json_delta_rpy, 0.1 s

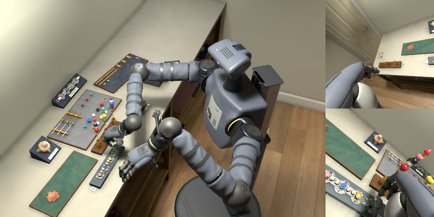R 580 -82 77, 2 -2 -100, 79 -61 3, 0, tips 18 35 106, 18 57 109, 6 45 65, -10 42 58, -21 41 52. L 532 301 374, 0 0 -100, -100 0 0, 96, tips 15 12 123, 21 -106 124, 4 -106 125, -13 -107 122, -28 -104 102. Base. Camera 676 1073 1420, -20 -69 -69, -96 27 1

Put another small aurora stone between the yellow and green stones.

{"right": {"position": {"x": 2.6, "y": 2.4, "z": -7.0}, "rotation": {"roll": 0.0, "pitch": 0.2, "yaw": 0.0}}}
